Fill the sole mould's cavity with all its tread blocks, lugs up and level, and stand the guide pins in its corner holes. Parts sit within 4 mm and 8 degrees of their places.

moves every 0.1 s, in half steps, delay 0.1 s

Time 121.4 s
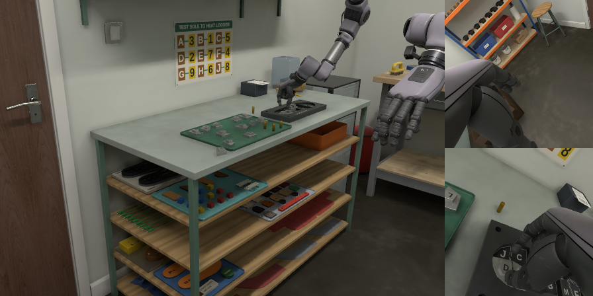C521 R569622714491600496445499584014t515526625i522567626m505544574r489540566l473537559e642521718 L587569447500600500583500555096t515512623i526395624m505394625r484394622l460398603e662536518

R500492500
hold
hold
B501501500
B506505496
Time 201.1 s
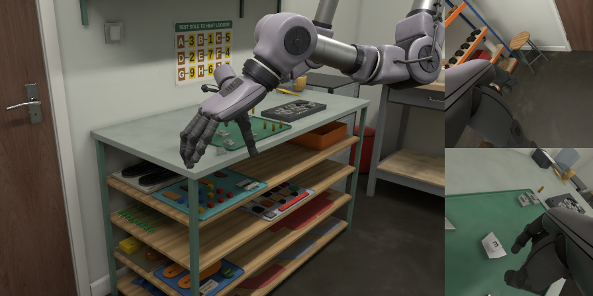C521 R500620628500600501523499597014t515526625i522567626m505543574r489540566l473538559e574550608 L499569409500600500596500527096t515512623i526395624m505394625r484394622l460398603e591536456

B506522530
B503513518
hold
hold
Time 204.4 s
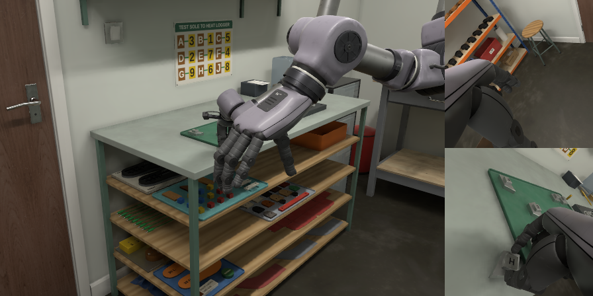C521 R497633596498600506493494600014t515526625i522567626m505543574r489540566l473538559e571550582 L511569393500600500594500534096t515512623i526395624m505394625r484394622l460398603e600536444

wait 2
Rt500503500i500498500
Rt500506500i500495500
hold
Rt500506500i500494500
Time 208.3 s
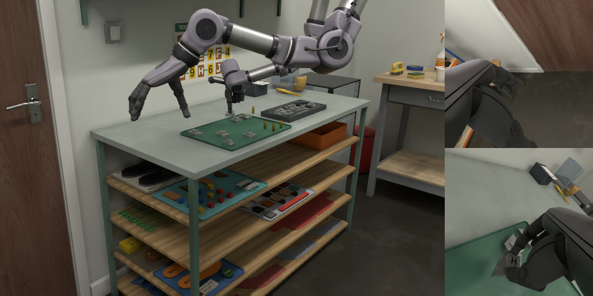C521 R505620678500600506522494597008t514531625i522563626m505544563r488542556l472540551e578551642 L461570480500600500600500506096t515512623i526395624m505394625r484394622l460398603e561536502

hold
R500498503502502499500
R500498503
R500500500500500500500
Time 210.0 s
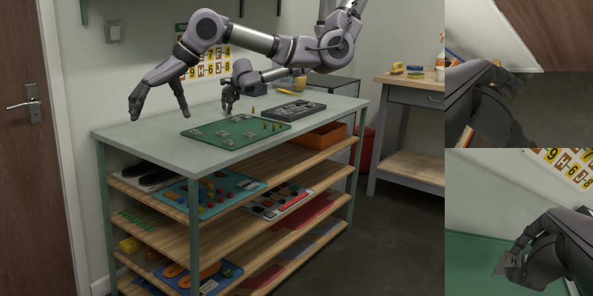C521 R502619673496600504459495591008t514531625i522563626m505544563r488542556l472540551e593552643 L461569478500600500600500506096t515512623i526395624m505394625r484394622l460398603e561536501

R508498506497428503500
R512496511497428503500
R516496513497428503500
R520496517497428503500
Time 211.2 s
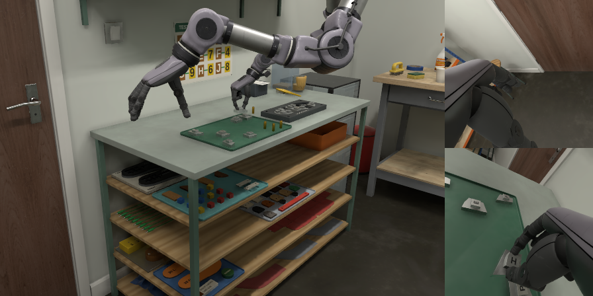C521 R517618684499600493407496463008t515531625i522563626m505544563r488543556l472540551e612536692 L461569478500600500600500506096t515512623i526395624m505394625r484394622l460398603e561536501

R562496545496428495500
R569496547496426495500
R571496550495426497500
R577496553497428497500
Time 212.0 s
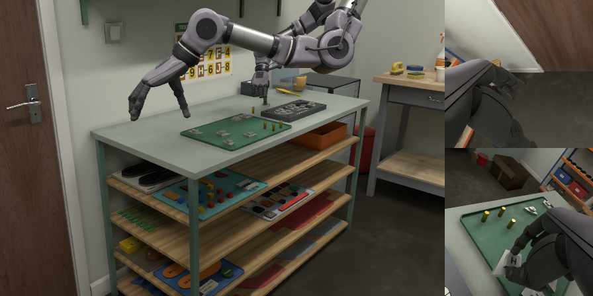C521 R546617704509599495482497402008t515531625i522563626m505544563r488543556l472540551e603519714 L461569478500600500600500506096t515512623i526395624m505394625r484394622l460398603e561536501

R598498566502432496500
R594500562502438496500
R589500558500442494500
R581504555500448494500
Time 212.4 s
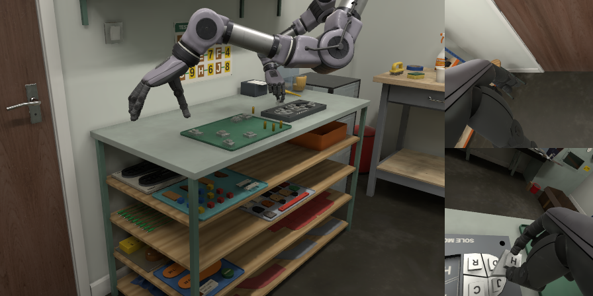C521 R565617716511599501529498404008t515531625i522563626m505544563r488543556l472540551e604517716 L461569478500600500600500506096t515512623i526395624m505394625r484394622l460398603e561536501

R569512547502458496500
R547526531502472499500
R527538516502484499500
R510538505
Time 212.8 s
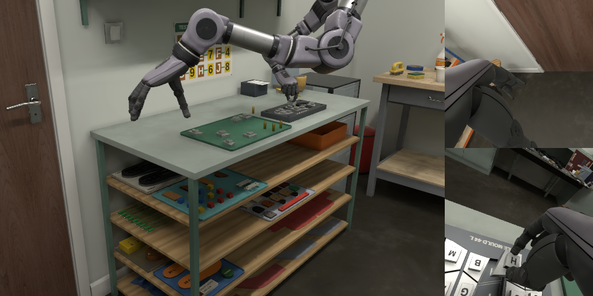C521 R579620726512599505556498417008t515531625i522563626m505544563r488543556l472540551e607518714 L461569478500600500600500506096t515512623i526395624m505394625r484394622l460398603e561536501

R503530500
R501516502
hold
R500500500
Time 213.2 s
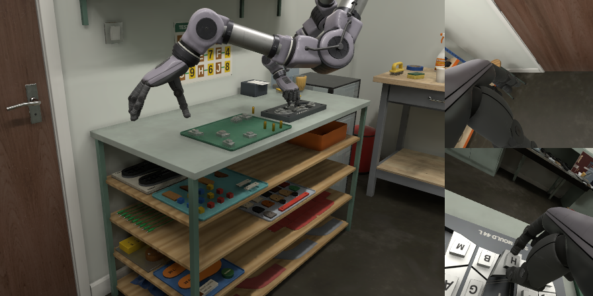C521 R580626726512599505558497418008t515531625i522563626m505544563r488543556l472540551e604524709 L461569478500600500600500506096t515512623i526395624m505394625r484394622l460398603e561536501

hold
hold
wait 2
Rt501511497
hold
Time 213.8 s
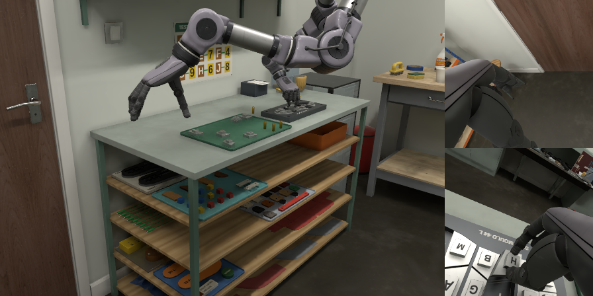C521 R580626726512599506558498418008t515531625i522563626m505544563r488543556l472540551e605524709 L461569478500600500600500506096t515512623i526395624m505394625r484394622l460398603e561536501

R499500498
hold
hold
hold
R501504502
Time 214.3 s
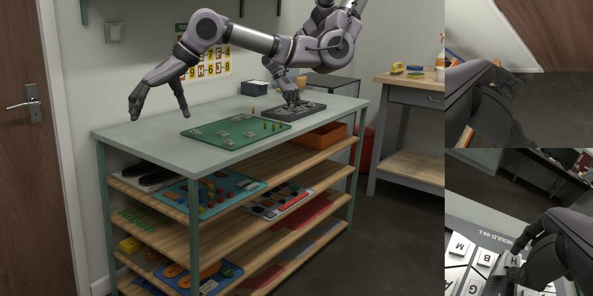C521 R580626726512599506558498418008t514531625i522563626m505544563r488543556l472540551e604525709 L461569478500600500600500506096t515512623i526395624m505394625r484394622l460398603e561536501

R500508503498498501500
R500508503
R498504501
R500504500
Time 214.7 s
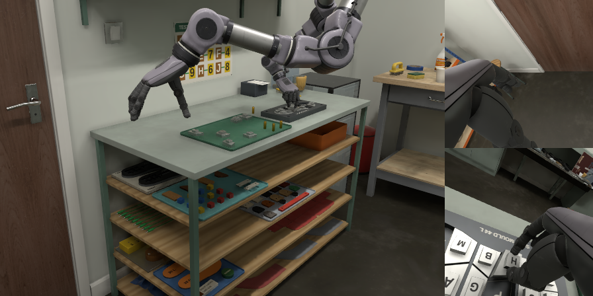C521 R580627727512599505558497419008t514531625i522563626m505544563r488543556l472540551e603526708 L461569478500600500600500506096t515512623i526395624m505394625r484394622l460398603e561536501

hold
R499502498
hold
R499502498
R500504500498500501500
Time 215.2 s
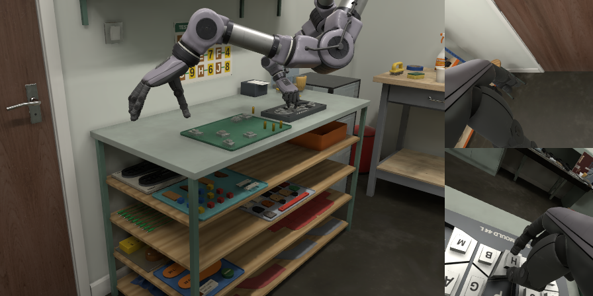C521 R580628727512599505559497419008t514531625i522563626m505544563r488543556l472540551e603526707 L461569478500600500600500506096t515512623i526395624m505394625r484394622l460398603e561536501

R501504502495500504500
R501504502495500507500
R501502502497500505500
hold
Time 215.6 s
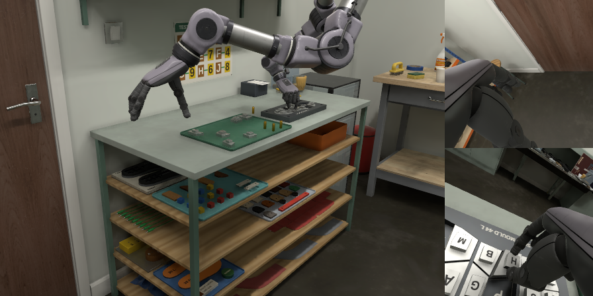C521 R580629727509600503559497419008t514531625i522563626m505544563r488543556l472540551e603526707 L461569478500600500600500506096t515512623i526395624m505394625r484394622l460398603e561536501

hold
R501502502497500503500
R504504502495500507500
R504504502494500508500
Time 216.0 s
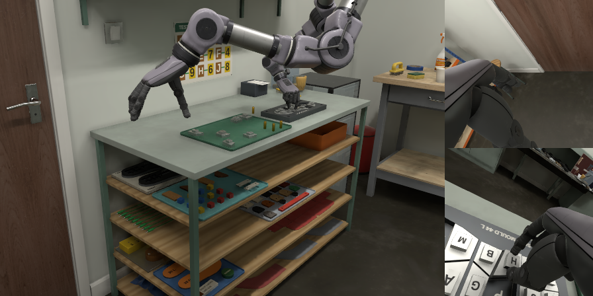C521 R580629727508600502559497419008t514531625i522563626m505544563r488543556l472540551e603526708 L461569478500600500600500506096t515512623i526395624m505394625r484394622l460398603e561536501

R504502499495500507500
R502502499
R502504499
R502504496
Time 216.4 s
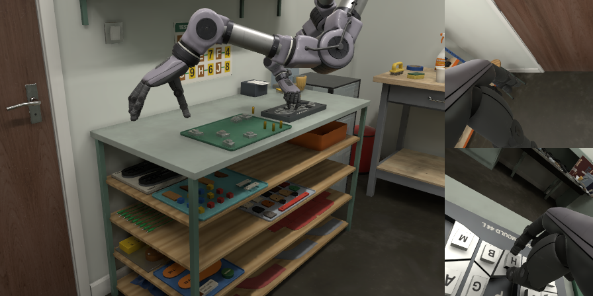C521 R580630727503600499559497419008t514531625i522563626m505544563r488543556l472540551e603525708 L461569478500600500600500506096t515512623i526395624m505394625r484394622l460398603e561536501

R500502494
hold
hold
Rt502509498i499493498
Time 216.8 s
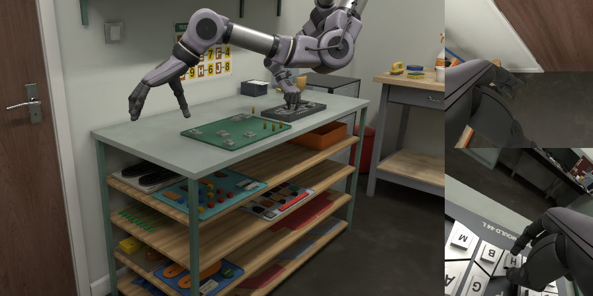C521 R581630726503600499559497419008t515530625i522562626m505544563r488543556l472540551e603526708 L461569478500600500600500506096t515512623i526395624m505394625r484394622l460398603e561536501

Rt501503499i500498499
Rt500499500i500501500
hold
Ri500501500
R502500499t500499500i500501500
Rt500498500i501503500
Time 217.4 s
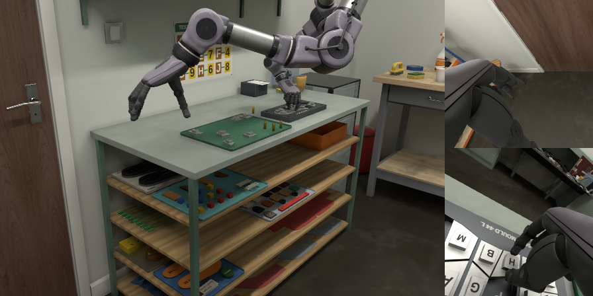C521 R580630726503600499559497419011t515528625i522563626m505544563r488543556l472540551e604526708 L461569478500600500600500506096t515512623i526395624m505394625r484394622l460398603e561536501

Rt500496499i501504500
R500500500
Rm500500501r500499501l500500501
Rt500501500m500499505r500498505l500499504
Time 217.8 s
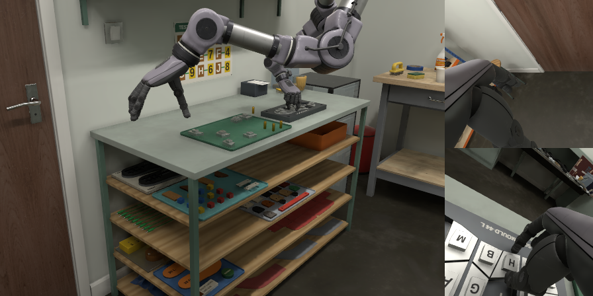C521 R581630726503600499559497419017t515524624i522567626m505544563r488543556l472540551e604526708 L461569478500600500600500506096t515512623i526395624m505394625r484394622l460398603e561536501

R500498500m500500506r500497506l500499504
R500494500i500499500m500500506r500498507l500499505
R500482500t500501500m500500506r500499505l500499504
R499470498r500500504l500499504
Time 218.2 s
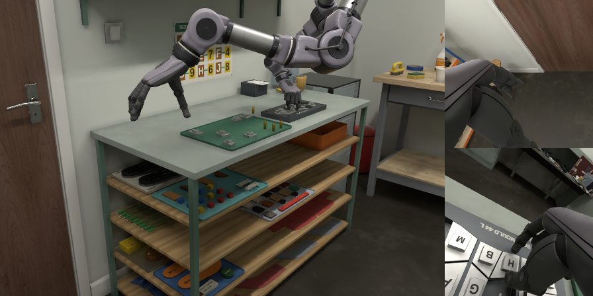C521 R581629726503600499559497419015t515525624i522567626m505544570r489540563l473539556e604525708 L461569478500600500600500506096t515512623i526395624m505394625r484394622l460398603e561536501

R492460491500506500500m500500503
R482456476498514501500
R467466449497528500500m500500501
R454482427497538500500
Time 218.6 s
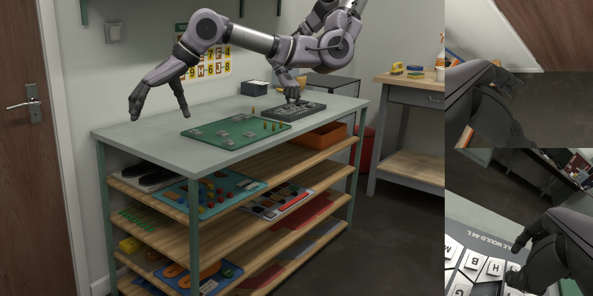C521 R578621722503600499553497415014t515526624i522566626m505544574r489540566l473538559e608517714 L461569478500600500600500506096t515512623i526395624m505394625r484394622l460398603e561536501

R445496413497546500500
R441500409498548501500
R441500409498550501500
R441500409498550501500
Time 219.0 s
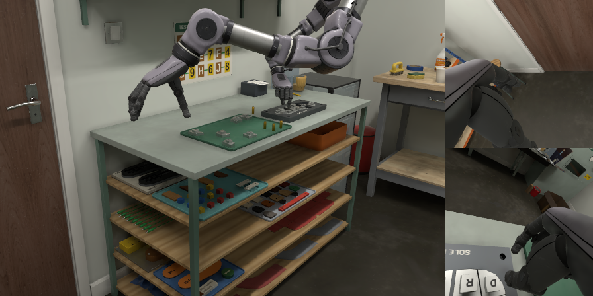C521 R567620705503600497524497403014t515526624i522566626m505544574r489540566l473538559e610515715 L461569478500600500600500506096t515512623i526395624m505394625r484394622l460398603e561536501

R440500407498550501500
R441500409498548501500
R440500407498548501500
R442500410498548501500
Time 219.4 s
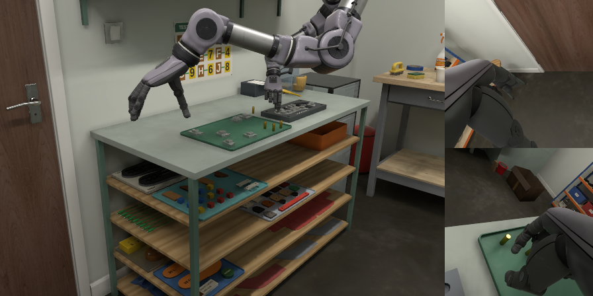C521 R555620686502600496490496401014t515526624i522566626m505544574r489540566l473538559e614520710 L461569478500600500600500506096t515512623i526395624m505394625r484394622l460398603e561536501

R441500409498548501500
R442500410498548501500
R440500407500550503500
R441500409500548503500
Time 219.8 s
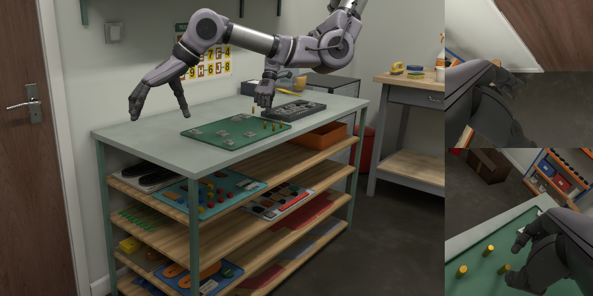C521 R543620668500600495457495410014t515526624i522566626m505544574r489540566l473538559e619530696 L461569478500600500600500506096t515512623i526395624m505394625r484394622l460398603e561536501

R443500412501546502500
R447500419501544502500
R454504427500540500500
R461508436500532500500
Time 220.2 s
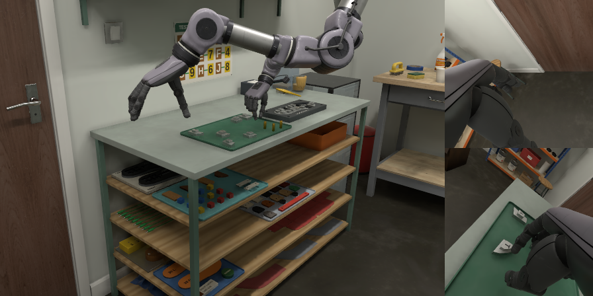C521 R531620650498600495430495429014t515526624i522566626m505544574r489540566l473538559e622542672 L461569478500600500600500506096t515512623i526395624m505394625r484394622l460398603e561536501

R469514451501526502500
R478522461501520502500
R489526481
R495526494
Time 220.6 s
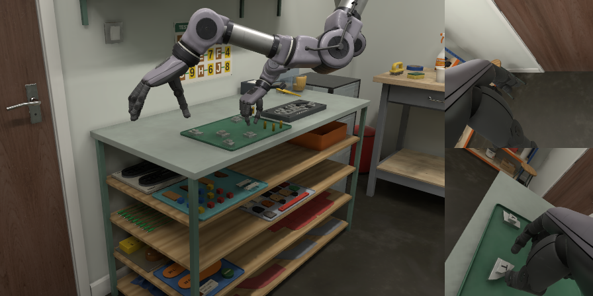C521 R525623640497600495419495442014t515526624i522566626m505544574r489540566l473538559e620546653 L461569478500600500600500506096t515512623i526395624m505394625r484394622l460398603e561536501

R500518500
hold
hold
hold
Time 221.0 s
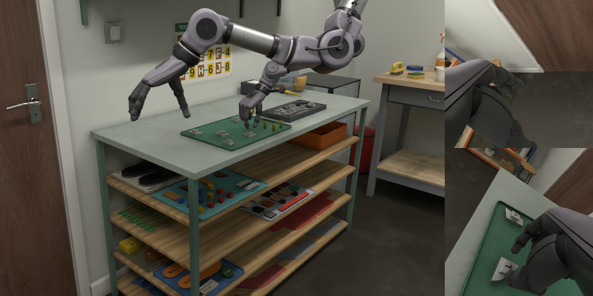C521 R525626640496600496419495442014t515526624i522566626m505544574r489540566l473538559e618547651 L461569478500600500600500506096t515512623i526395624m505394625r484394622l460398603e561536501

R500510500
R498522501
R498526501
R498524501501502502500
R502520499
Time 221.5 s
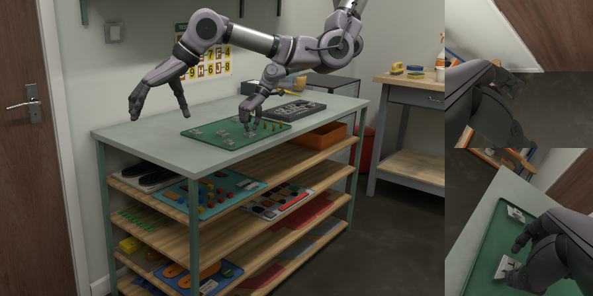C521 R525630640496600496419494442014t515526624i522566626m505544574r489540566l473538559e616548652 L461569478500600500600500506096t515512623i526395624m505394625r484394622l460398603e561536501

R502516499
R500510500
hold
hold
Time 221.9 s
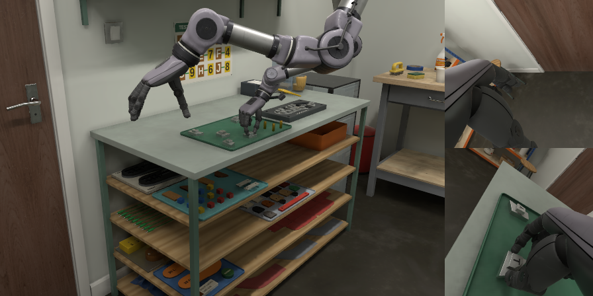C521 R525633640496600496419494442014t515526624i522566626m505544574r489540566l473538559e615548651 L461569478500600500600500506096t515512623i526395624m505394625r484394622l460398603e561536501

Rt500501500i500498500
Rt500505500i499495500
hold
Rt500505500i500499500
Rt501505500
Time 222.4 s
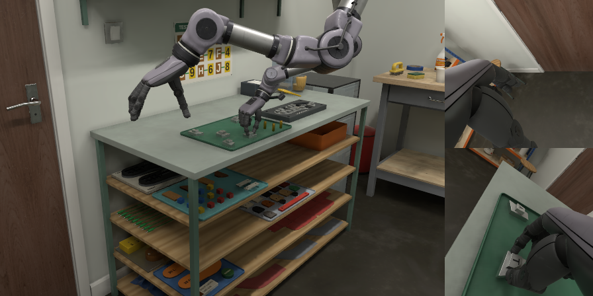C521 R524633640496600496419494442011t514528624i522564626m505544574r489540566l473538559e615548651 L461569478500600500600500506096t515512623i526395624m505394625r484394622l460398603e561536501

Rt501505500
Rt501506500
Rt501506500
Rt501504499i500494499
Rt501507497i499490497m500500498r500500498l500500498
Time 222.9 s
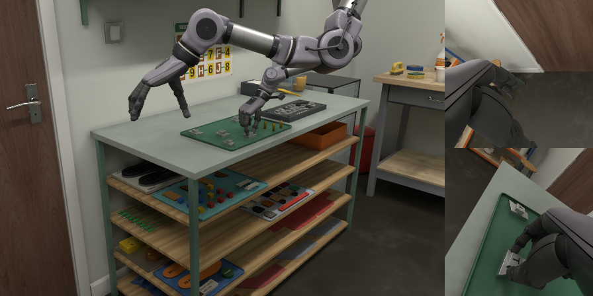C521 R525633641496600496419495442008t515532625i522566626m505544574r489540566l473538559e615548651 L461569478500600500600500506096t515512623i526395624m505394625r484394622l460398603e561536501

Rt501510496i499488496m500500497r500500497
R500502500m500500497l500500497
R500500500i499489497m500500497r500500497
R500498500m500500497r500500497l500500498
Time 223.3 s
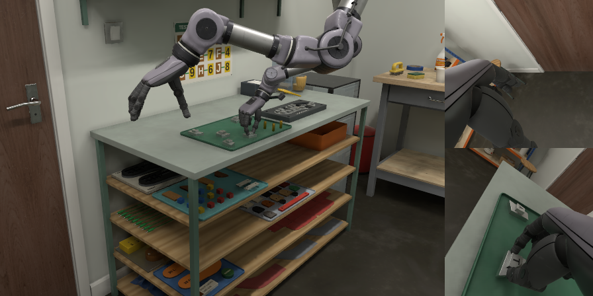C521 R525633640496600496419495442008t514531624i522564626m505544571r489540563l473538557e615548651 L461569478500600500600500506096t515512623i526395624m505394625r484394622l460398603e561536501

R502496499t502510498i499491498m500500497l500500498
R500492500t502507499i500494499m500500497r500500497l500500498
R500484500t502506499m500500497r500501498l500501498
R500470500m500500499r500501499
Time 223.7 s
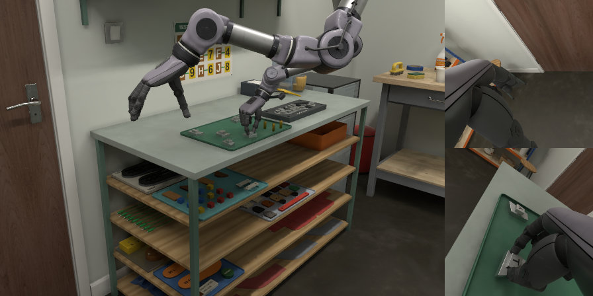C521 R525632640496600496419494442008t514531625i522564626m505544568r489540560l473538555e616548651 L461569478500600500600500506096t515512623i526395624m505394625r484394622l460398603e561536501

R503456500r500501501l500501500
R500450500m500500501
R498450501
R500468500
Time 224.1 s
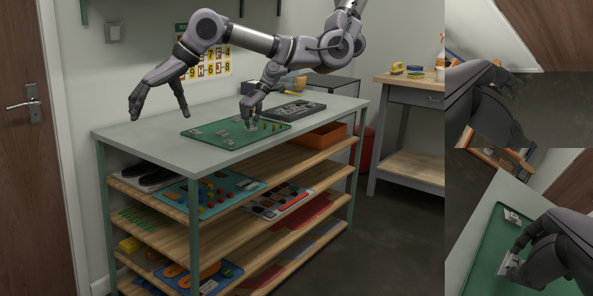C521 R525624640496600496419494442008t514531625i522564626m505544567r488542560l473539554e619547651 L461569478500600500600500506096t515512623i526395624m505394625r484394622l460398603e561536501

hold
hold
hold
Rt500506498m500500501 B500500499
B497496492
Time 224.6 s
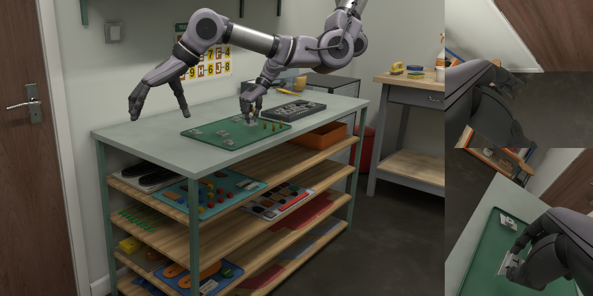C521 R525620640496600496419494442008t514531625i522564626m505544567r488542560l473539554e621546651 L461569478500600500600500506096t515512623i526395624m505394625r484394622l460398603e561536501

Rt500507498 B490489480
Rm500500499 B482481464
B476475450
B470469437
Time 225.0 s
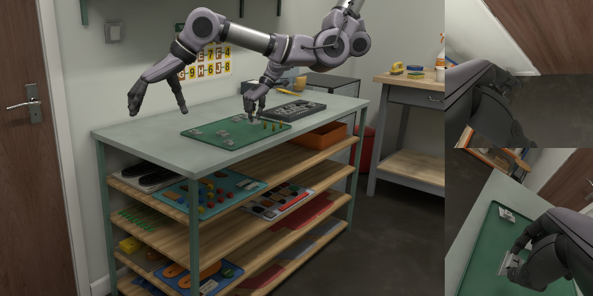C521 R530620648496600496416494446007t513531624i522563626m505544568r488542560l473539554e627546654 L459569489500600500600500501096t515512623i526395624m505394625r484394622l460398603e560536507

B466465430
B463463425
B462463423
B464464425
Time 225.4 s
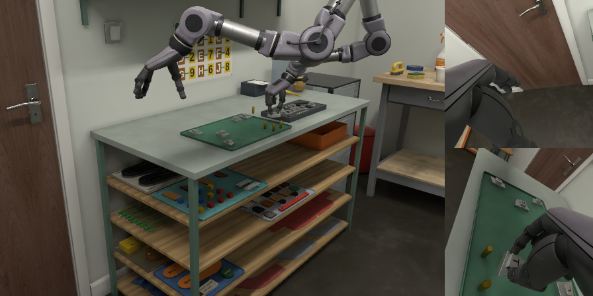C521 R556620675495600497407494464007t513531624i522563626m505544567r488542560l473539554e651546663 L454569533500600500598500481096t515512623i526395624m505394625r484394622l460398603e557536532

B467466430
Rt503506499i500494498 B471470438
B475475448
B482481462
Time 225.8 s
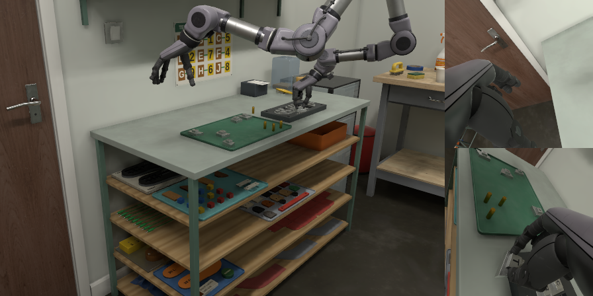C521 R587620698494600498402494483007t513531624i522563626m505544567r488542560l473539554e678546666 L459569579500600500592500462096t515512623i526395624m505394625r484394622l460398603e560536557

B490489478
Rt501507498
Ri500493498r500500499
hold
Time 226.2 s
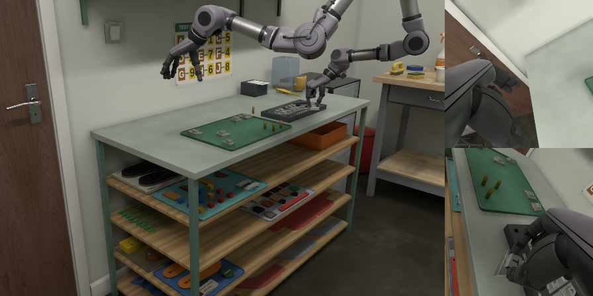C521 R600620704494600499401494491008t514531625i522563626m505544567r488542560l473539554e688546666 L464569596500600500589500455096t515512623i526395624m505394625r484394622l460398603e562536566

Rt501507498l500500499
Rm500500499
hold
hold
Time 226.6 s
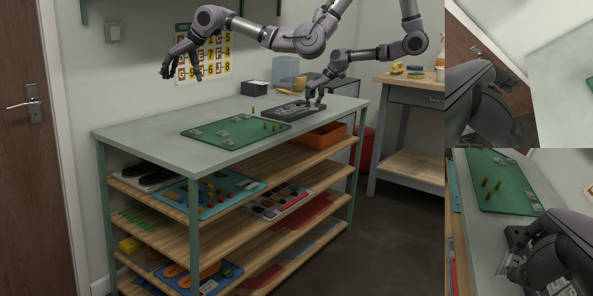C521 R599620704494600499401494491007t514531624i522563626m505544567r488542559l473539553e688546665 L463569595500600500589500455096t515512623i526395624m505394625r484394622l460398603e562536565

R501496520500496500500
R502494540499490498500
R505490564499484498500
R505490574499480498500
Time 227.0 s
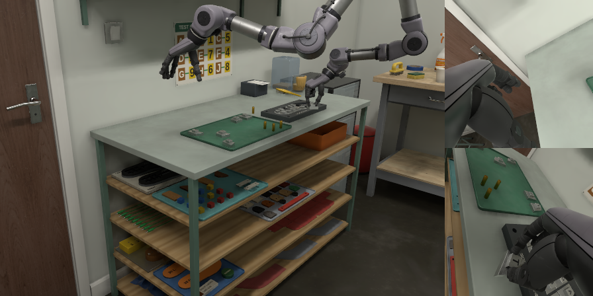C521 R600619708495600498401495488007t514531624i522563626m505544566r488542559l473539553e689546671 L463569595500600500589500455096t515512623i526395624m505394625r484394622l460398603e562536565

R507490591499476498500
R507492599499474498500t501508498i499492497m500501499r500500499
R507494607499474498500t501509498l500501499
R507496607497474497500i499491497r500501498
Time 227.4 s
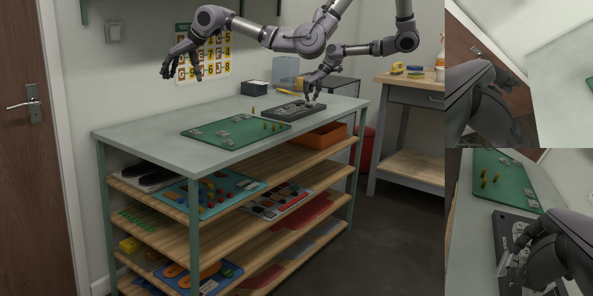C521 R601618725496600497404496472007t514531624i522563626m505544566r488542559l473539553e689545694 L463569595500600500589500455096t515512623i526395624m505394625r484394622l460398603e562536565

R508498606497474497500t502510497i499490497m500500498l500501499
R507498604499472498500l500500499
R507500599499474498500t503511497r500500499l500500499
R505502593499476498500
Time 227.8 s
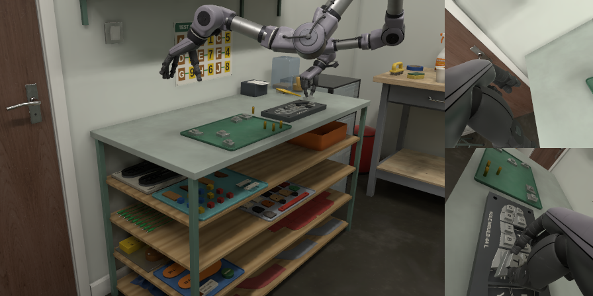C521 R603617746499600495411496454007t513532624i522563626m505545564r488543557l472540552e682540715 L463569595500600500589500455096t515512623i526395624m505394625r484394622l460398603e562536565

R505508580500480497500
R503514566500484497500
R502526543500490497500
R502536521499494498500
